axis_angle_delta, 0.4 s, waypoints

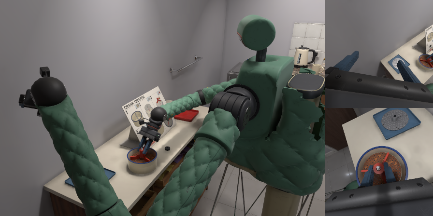R 542 205 94, 7 63 -78, 99 -11 0, 28. L 568 671 496, 80 -31 -51, -53 -78 -35, 110. Camera -222 1087 834, 53 -75 -39, -81 -58 0

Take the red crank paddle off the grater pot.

right position: 0.0 0.0 1.2; rotation: -0.13 -0.99 -0.05 0.1; gripper: 1.4
left position: 0.0 0.0 0.0; rotation: 0.65 -0.75 -0.08 0.1
